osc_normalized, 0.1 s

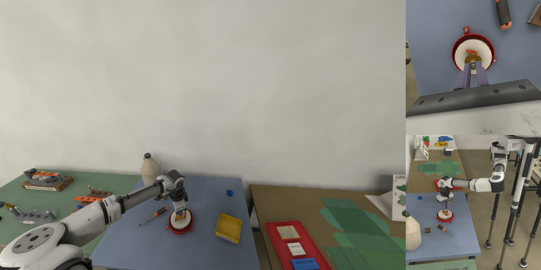R 658 110 89, 0 0 -100, 92 39 0, 14. Base. Camera 261 -1 747, 87 -1 -49, -1 -100 0

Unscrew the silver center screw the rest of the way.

[0.000, 0.000, 0.000, 0.000, -0.001, -0.326, 0.75, 0.000, 0.000, 0.000]
